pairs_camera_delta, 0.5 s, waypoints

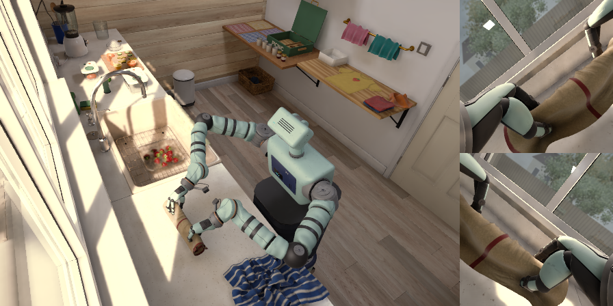R -240 251 1298, -23 91 33, -72 7 -69, 18, tips 13 13 105, 19 43 106, 4 43 106. L -152 337 1210, -46 70 55, 73 -6 68, 17, tips 12 -14 105, 17 -44 106, 3 -44 106. Base. Camera 2063, 6 -74 -67

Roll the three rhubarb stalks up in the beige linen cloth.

R: position x=-71 y=+26 z=-33 rotation rx=-5.5 ry=-4.7 rz=+5.3 grip=-15 thumb thumb_x=+0 thumb_y=+13 thumb_z=-2 index index_x=-1 index_y=-7 index_z=-2 middle middle_x=+0 middle_y=-5 middle_z=-2 | L: position x=-70 y=+26 z=-33 rotation rx=-4.9 ry=-4.9 rz=+5.1 grip=-15 thumb thumb_x=+1 thumb_y=-13 thumb_z=-2 index index_x=+0 index_y=+7 index_z=-2 middle middle_x=+0 middle_y=+5 middle_z=-2 | base forward=+0 left=+0 turn_left=+0.0
